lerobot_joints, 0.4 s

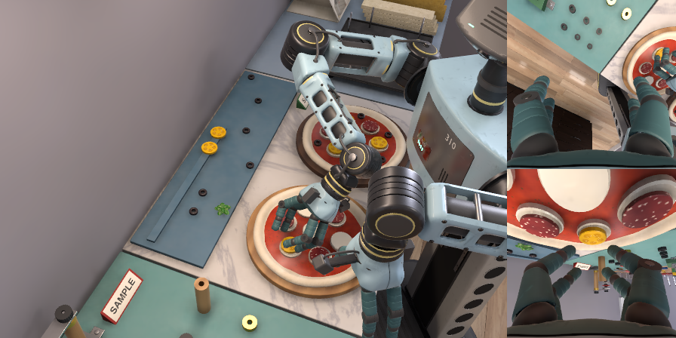R joints 103 14 -103 119 52 -79 9, 451 58 72, 67 17 -72, -24 97 0, 43, tips 19 -29 131, 19 30 131, -19 24 130, -19 -24 130. L joints -10 135 28 96 -45 95 -66, 417 318 266, 0 0 -100, 0 -100 0, 112, tips 19 66 131, 19 -66 131, -19 -66 131, -19 66 131. Torso joints 617. Base. Camera 676 659 964, -16 -66 -73, -98 22 2
{"right_j1.pos": 103.5, "right_j2.pos": 13.9, "right_j3.pos": -102.6, "right_j4.pos": 118.8, "right_j5.pos": 52.0, "right_j6.pos": -78.9, "right_j7.pos": 9.1, "right_grip.pos": 38, "right_thumb_x.pos": 18.7, "right_thumb_y.pos": -29.3, "right_thumb_z.pos": 131.4, "right_index_x.pos": 18.6, "right_index_y.pos": 29.9, "right_index_z.pos": 131.1, "right_middle_x.pos": -18.6, "right_middle_y.pos": 23.5, "right_middle_z.pos": 130.1, "right_ring_x.pos": -18.6, "right_ring_y.pos": -23.6, "right_ring_z.pos": 130.3, "left_j1.pos": -10.3, "left_j2.pos": 135.0, "left_j3.pos": 27.6, "left_j4.pos": 96.2, "left_j5.pos": -44.5, "left_j6.pos": 95.1, "left_j7.pos": -66.2, "left_grip.pos": 100, "left_thumb_x.pos": 18.6, "left_thumb_y.pos": 66.1, "left_thumb_z.pos": 131.0, "left_index_x.pos": 18.6, "left_index_y.pos": -66.1, "left_index_z.pos": 131.0, "left_middle_x.pos": -18.6, "left_middle_y.pos": -66.1, "left_middle_z.pos": 131.0, "left_ring_x.pos": -18.6, "left_ring_y.pos": 66.1, "left_ring_z.pos": 131.0, "t1.pos": 617.3, "forward.pos": 0.0, "left.pos": 0.0, "turn_left.pos": 0.0}

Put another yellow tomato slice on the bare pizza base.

{"right_j1.pos": 105.1, "right_j2.pos": 30.2, "right_j3.pos": -103.7, "right_j4.pos": 124.2, "right_j5.pos": 54.4, "right_j6.pos": -73.2, "right_j7.pos": -0.5, "right_grip.pos": 46, "right_thumb_x.pos": 18.7, "right_thumb_y.pos": -33.9, "right_thumb_z.pos": 131.4, "right_index_x.pos": 18.6, "right_index_y.pos": 33.9, "right_index_z.pos": 131.1, "right_middle_x.pos": -18.6, "right_middle_y.pos": 33.6, "right_middle_z.pos": 130.8, "right_ring_x.pos": -18.6, "right_ring_y.pos": -33.6, "right_ring_z.pos": 131.0, "left_j1.pos": -10.3, "left_j2.pos": 135.1, "left_j3.pos": 27.7, "left_j4.pos": 96.1, "left_j5.pos": -44.5, "left_j6.pos": 95.1, "left_j7.pos": -66.1, "left_grip.pos": 100, "left_thumb_x.pos": 18.6, "left_thumb_y.pos": 66.1, "left_thumb_z.pos": 131.0, "left_index_x.pos": 18.6, "left_index_y.pos": -66.1, "left_index_z.pos": 131.0, "left_middle_x.pos": -18.6, "left_middle_y.pos": -66.1, "left_middle_z.pos": 131.0, "left_ring_x.pos": -18.6, "left_ring_y.pos": 66.1, "left_ring_z.pos": 131.0, "t1.pos": 617.0, "forward.pos": 0.0, "left.pos": 0.1, "turn_left.pos": 0.0}
